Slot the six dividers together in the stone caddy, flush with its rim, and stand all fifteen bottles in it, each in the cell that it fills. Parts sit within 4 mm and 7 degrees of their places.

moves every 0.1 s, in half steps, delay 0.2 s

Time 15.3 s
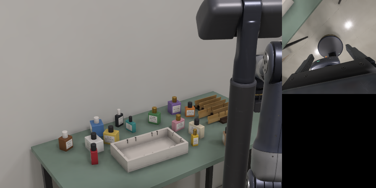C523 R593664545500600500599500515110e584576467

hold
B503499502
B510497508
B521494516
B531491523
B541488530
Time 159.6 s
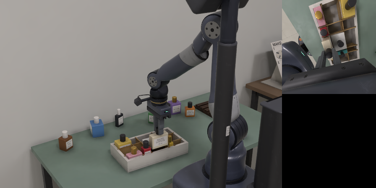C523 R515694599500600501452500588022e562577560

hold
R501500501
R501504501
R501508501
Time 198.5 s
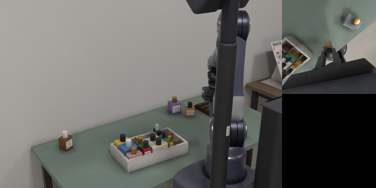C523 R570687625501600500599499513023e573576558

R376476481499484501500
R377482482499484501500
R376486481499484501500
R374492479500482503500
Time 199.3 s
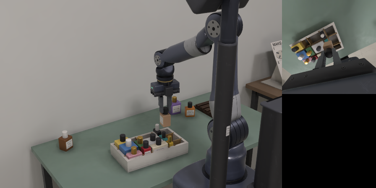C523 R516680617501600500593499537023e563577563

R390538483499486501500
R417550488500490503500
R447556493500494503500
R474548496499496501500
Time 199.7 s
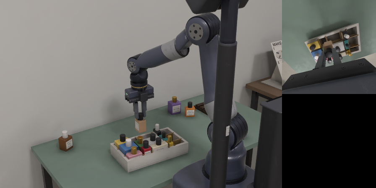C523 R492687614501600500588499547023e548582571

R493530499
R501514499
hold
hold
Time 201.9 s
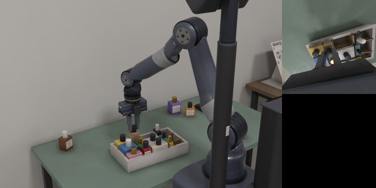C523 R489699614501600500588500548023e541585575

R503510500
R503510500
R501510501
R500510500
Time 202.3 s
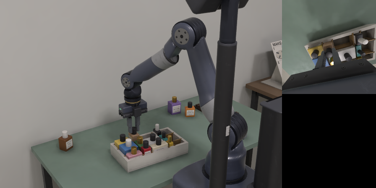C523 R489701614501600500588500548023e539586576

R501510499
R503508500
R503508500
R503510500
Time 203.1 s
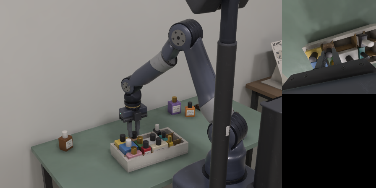C523 R489706614501600500588500548023e537588578

hold
hold
R503502500500498500510
R503502500500498500507
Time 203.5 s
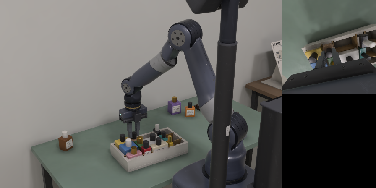C523 R489706614500600500588500548023e537588578

hold
hold
R503494500
R501482499
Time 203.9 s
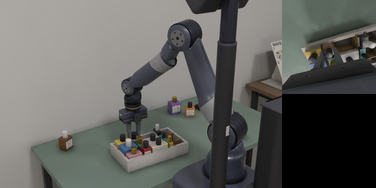C523 R489707614501600500587499549030e537588578

R497470500
R487462502500498500500
R470458503501494501508
R438462507504488504500
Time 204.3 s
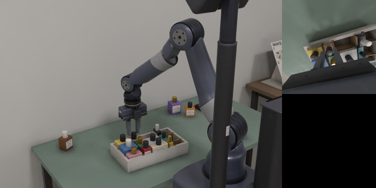C523 R488701614501600500587499549030e539586576

R407468511506484505500
R389478514507480504500
R383486514506478505500
R382492513507478507500
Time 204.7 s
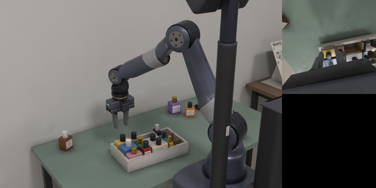C523 R469694617498600504581499559038e531590576

R379496513508478509500
R379500513506478508500
R382506513506478508500
R385512513506478508500
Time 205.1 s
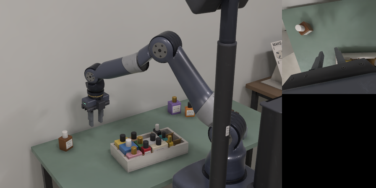C523 R442693620492599508570499572038e516602580

R393516512506480508500
R416520511505484507500
R438522507505488507500
R463520505503492505500
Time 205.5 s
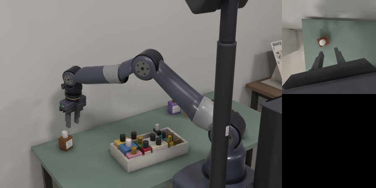C523 R419697623487599511558499581038e502619582

R482516503
hold
R501502499
hold
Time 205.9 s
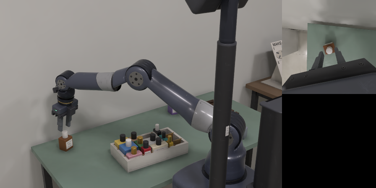C523 R413701624484598511555499583038e498626583

R503498500
R503500500
R503508500
R503518500
R503524500
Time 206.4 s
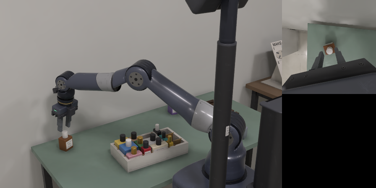C523 R413701624484598511555499583038e498626583

R503526500
R503520500
R503512500
hold
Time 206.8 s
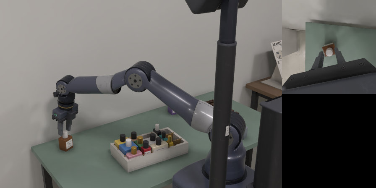C523 R413707624484598511555499583038e497628584

hold
R503498500500498500462
hold
hold
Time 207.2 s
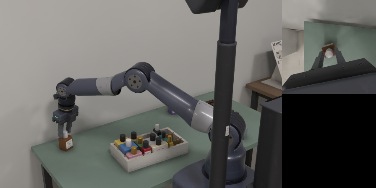C523 R413708624484598511555499584032e497628584

hold
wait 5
R503496497
hold
hold
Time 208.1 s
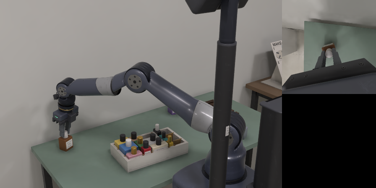C523 R413708624484598511555499584023e497628584

R503494500
R503482500
R507466501
R520442502499504501500
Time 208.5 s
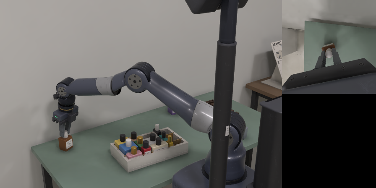C523 R413707624484598511555499584023e498627584

R540420503499506501500
R567414506500508500500
R588422509500510500500
R603436511500512500500
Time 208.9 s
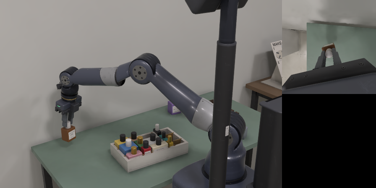C523 R422692625484598512558500581023e506614582

R613446511501514499500
R615456511500514497500
R618462511499516499500
R620470512499516499500
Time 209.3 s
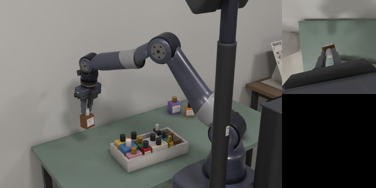C523 R445680627485598514566499575023e524595579

R621476511499514499500
R623480512500514500500
R623484512501516499500
R620488512500516497500
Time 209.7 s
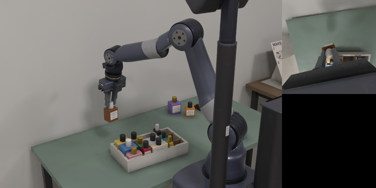C523 R471675629486598514574500567023e542584574

R621494514499516499500
R623500512500516500500
R621504511501514499500
R614514513500514497500
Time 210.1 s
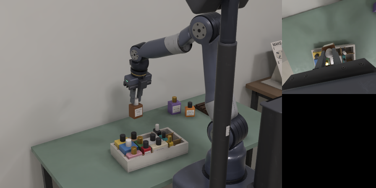C523 R501674631489598516582500557023e558578567

R606526513499514499500
R580538509500510500500
R553548507501506499500
R524556503
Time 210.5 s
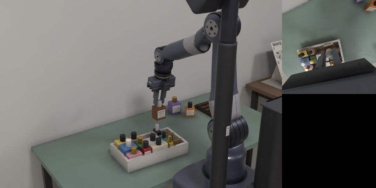C523 R520679632490598517587500550023e566577563

R507558501
R501544499
R500528500
R501512499
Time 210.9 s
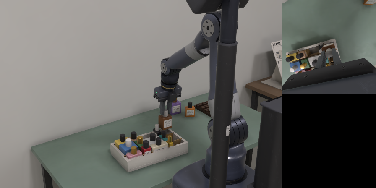C523 R523691633491598517587499549023e563578568

hold
hold
hold
hold
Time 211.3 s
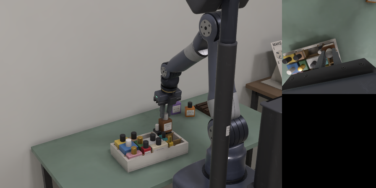C523 R523693633491598517587499549023e562578569

hold
R499500501
hold
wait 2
R503502500
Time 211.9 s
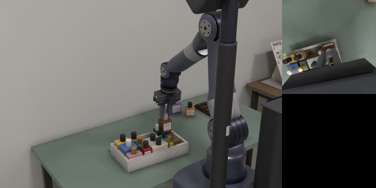C523 R523693633491598517587499549023e562578569

R503506500501500501500
R501510501
R500510500503500500500
R501510499
R501510499500500500500
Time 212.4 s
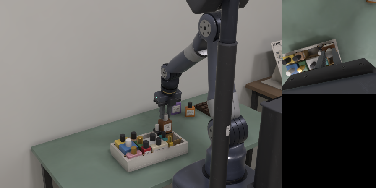C523 R523694633491598518587499549023e561579570

R503510500
R501510501
R501510499
R501510499
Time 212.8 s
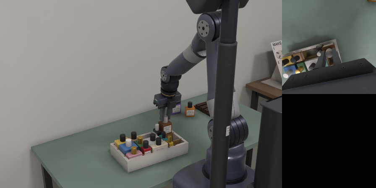C523 R523697633491598518587499549023e560579572

R500508500
R500508500
R501510499
R503510500
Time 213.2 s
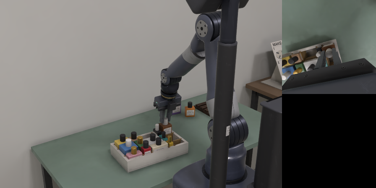C523 R523699633491598518587499549023e559580574

R501510501
R500510500
R501510499
R501510499
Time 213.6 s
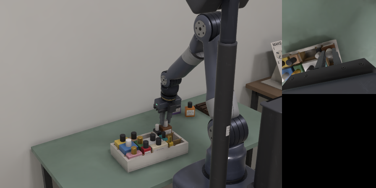C523 R523702633491598518587499549023e558580576

R501508499
R500508500
R501506501
hold
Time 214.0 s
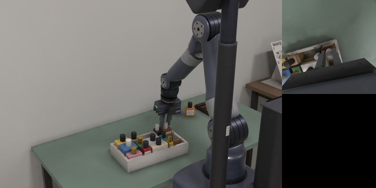C523 R523705633491598518587499549023e557581577

hold
R501502499500500500510
R501502499500500500507
hold
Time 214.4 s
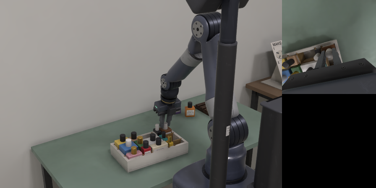C523 R523705633491598518587499549024e556581577

hold
R503496500
R503484500
R503470503
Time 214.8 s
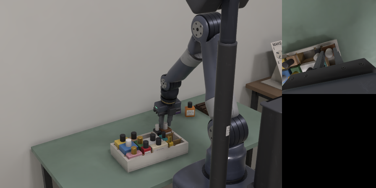C523 R523705633491598518587499549030e557581577

R508460515500502500500
R518458532499506499507
R534462562494512498500
R546470586493516496500
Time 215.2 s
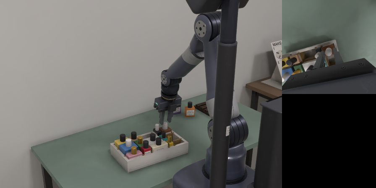C523 R524698635491598518588499548031e560580574

R554480601491518495500
R555488604491518495500
R556496606491518498500
R556502606491520498500
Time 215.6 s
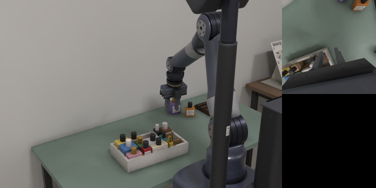C523 R535692654496599513593499537037e561583586

R556508606493520496500
R556512603493518496500
R553518597491518498500
R550526592493516499500
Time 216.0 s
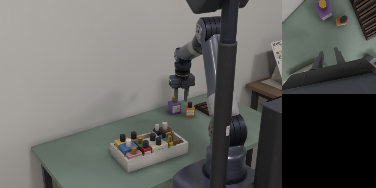C523 R548693677499600506597500523037e563593604

R539532574496514499500
R529530552497510497500
R516526527499506499500
R508520512
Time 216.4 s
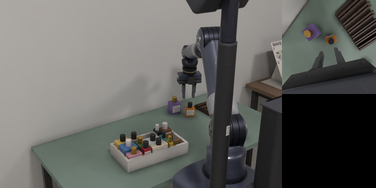C523 R558699695500600500599500512037e565607619

hold
R500502500
hold
R500498497
